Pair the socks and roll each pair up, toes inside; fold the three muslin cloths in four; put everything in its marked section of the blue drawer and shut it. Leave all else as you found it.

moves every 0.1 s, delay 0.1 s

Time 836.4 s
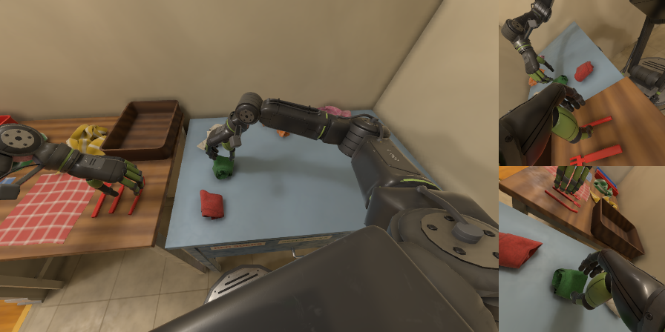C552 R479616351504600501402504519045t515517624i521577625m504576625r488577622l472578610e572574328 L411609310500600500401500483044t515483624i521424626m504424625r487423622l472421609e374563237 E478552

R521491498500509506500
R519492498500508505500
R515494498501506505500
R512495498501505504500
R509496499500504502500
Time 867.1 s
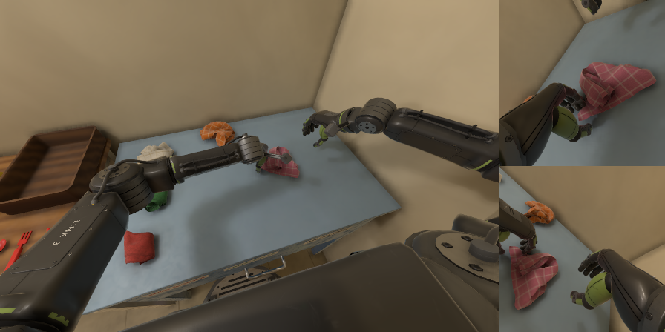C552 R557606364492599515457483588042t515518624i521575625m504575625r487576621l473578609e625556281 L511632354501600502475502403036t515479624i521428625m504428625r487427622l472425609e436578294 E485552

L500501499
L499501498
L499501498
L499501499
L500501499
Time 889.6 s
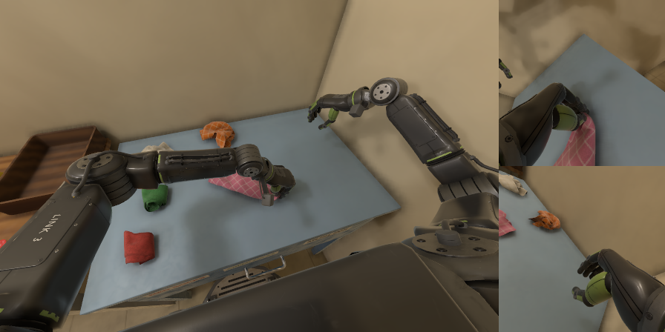C552 R563601379486598515432480570025t516529623i521568625m504570625r487572621l473574609e615578289 L526629320500600500404500473000t513457624i522449626m504450626r487453622l472452609e430571295 E485552

R483501498500489499500m500501501
R480502497500487499500t499497501
R478502497500485499500
R476503497500484499500
R475502497500484499500
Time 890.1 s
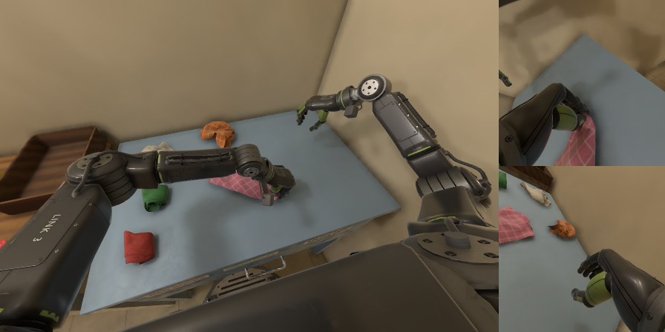C552 R553603378485598511417482552033t515523624i521571625m504571626r487572621l473574609e609582295 L526629320500600500404500473000t513457624i522449626m504450626r487453622l472452609e430571295 E485552

R475502497499484499500
R475502497499483499500
R475503497500483499500
R476503497500484499500
R476503497500484499500
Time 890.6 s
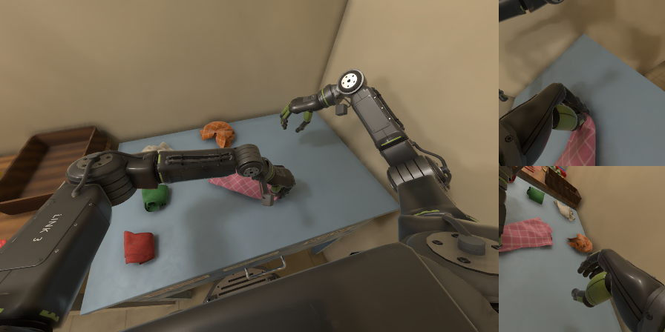C552 R540605377485599505404484524033t515523624i521571625m504571626r487572621l473574609e598584305 L526629320500600500404500473000t513457624i522449626m504450626r487453622l472452609e430571295 E485552

R475503496500484499500
R476503495500485499500
R477504495500486499500
R478505494500486499500
R478505493500487499500
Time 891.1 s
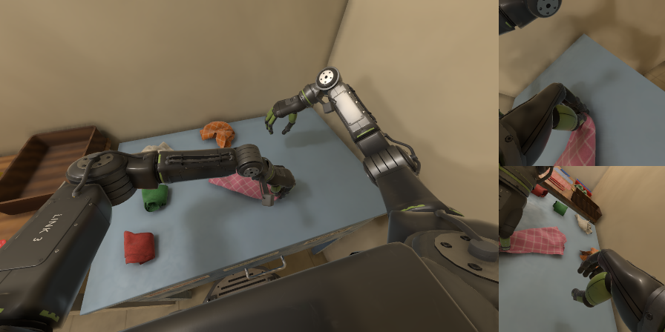C552 R527608375486599500401486496033t515523624i521571625m504571626r487572621l473574609e586584313 L526629320500600500404500473000t513457624i522449626m504450626r487453622l472452609e430571295 E485552

R479506492500488498500
R480507491500489498500
R481508490500489499500
R481508489501490499500
R481508488501490498500
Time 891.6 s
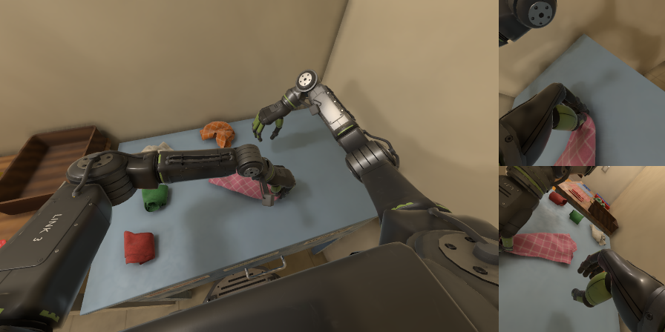C552 R516613370489599497405489472033t515523624i521571625m504571626r487572621l473574609e575585317 L526629319500600500404500473000t513457624i522449626m504450626r487453622l472452609e430571295 E485552

R481508488501490498500
R481508489501491499500
R482508490501491499500
R485507490500492499500
R487505491500493499500
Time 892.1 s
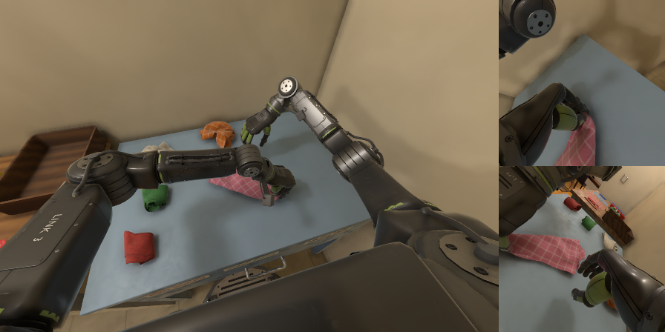C552 R507618365492600497410492457033t515523624i521571625m504571626r487572621l473574609e569586318 L526629320500600500404500473000t513457624i522449626m504450626r487453622l472452609e431571295 E485552

R489504493500494499500
R491503494500496499500
R493502496501497499500
R496501497501498500500
R498499498500499500500
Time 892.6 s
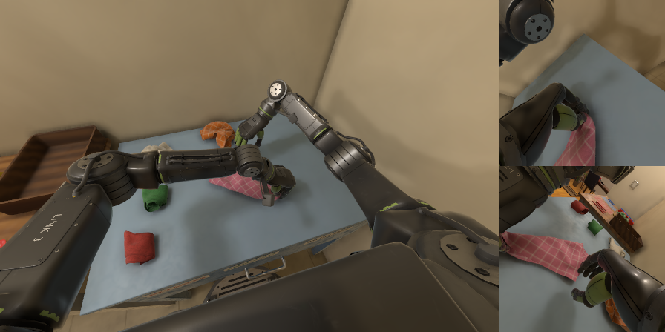C552 R502620363494600497414493449033t515523624i521571625m504571626r487572621l473574609e564586319 L526629320500600500404500473000t513457624i522449626m504450626r487453622l472452609e431571295 E485552

hold
hold
hold
R499500499499500501500
R499501499498499503500
R498503499497498505500
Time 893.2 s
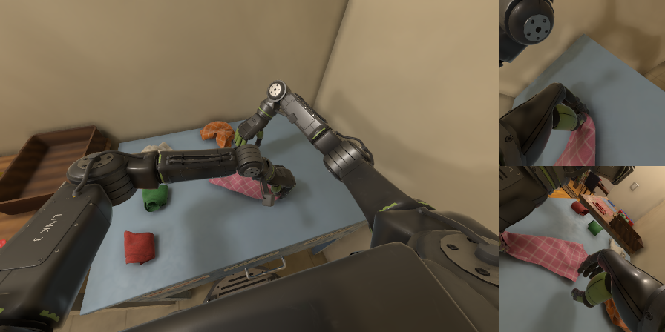C552 R502621363493600495415491449033t515523624i521571625m504571626r487572621l473574609e564586319 L526629320500600500404500473000t513457624i522449626m504450626r487453622l472452609e431571295 E485552

R496505499495497508500 L499499499
R495507499494496510500
R495508500493496511500
R495509500492496512500
R495510500492496511500
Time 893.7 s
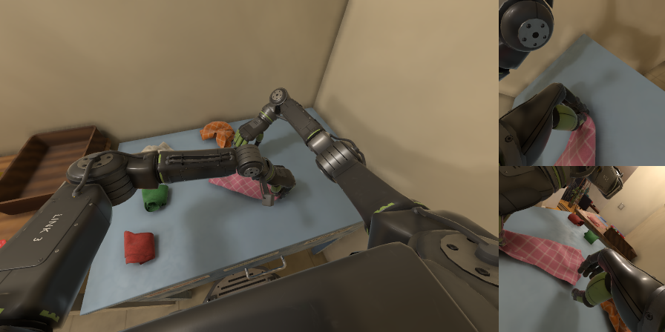C552 R499625362474595481423468445033t515523624i521571625m504571626r487572621l473574609e556586320 L526629320500600500404500473000t513457624i522449626m504450626r487453622l472452609e431571295 E485552

R495509500494496509500
R496508499495497507500
R497508497497499505500
R498507495498500503500
R499506494
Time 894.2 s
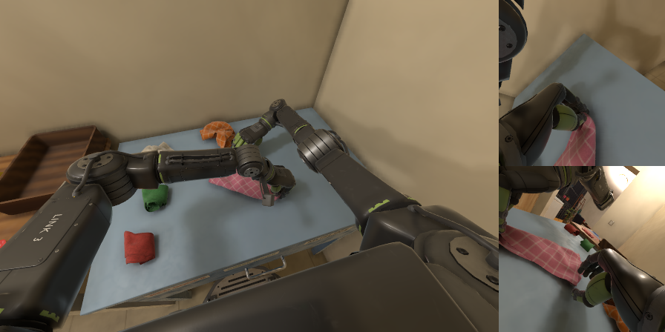C552 R497630362464589472430454446033t515523624i521571625m504571626r487572621l473574609e545580322 L526629319500600500404500473000t513457624i522449626m504450626r487453622l472452609e431571295 E485552

R497503494
R496503494500500500500
R494502494
R492500494
R493499493500500500500
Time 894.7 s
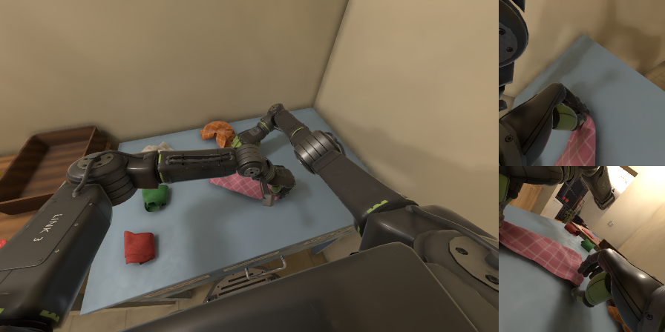C552 R495632361463588472430453446032t515523624i521571625m504571626r487572621l473574609e543580322 L526629320500600500404500473000t513457624i522449626m504450626r487453622l472452609e431571295 E485552

R494499492t500499500
R496499493
R497499495
R497499496
hold
